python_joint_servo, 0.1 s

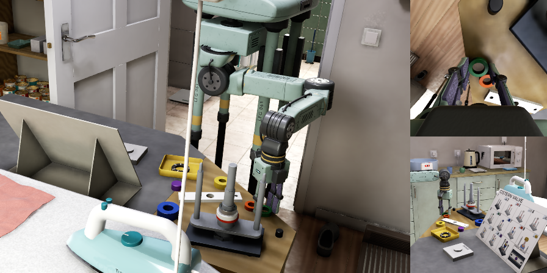R joints -96 94 87 101 -95 -92 -63, 582 367 23, 0 0 -100, 85 -53 0, 40. Torso joints 585. Camera 1670 732 760, -80 -42 -43, -50 86 8
arm.servo_j([-1.683, 1.644, 1.515, 1.760, -1.653, -1.610, -1.097])
arm.gripper.move(0.040)
torso.move(0.585)

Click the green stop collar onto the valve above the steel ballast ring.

arm.servo_j([-1.674, 1.692, 1.466, 1.739, -1.708, -1.651, -1.025])
arm.gripper.move(0.031)
torso.move(0.586)
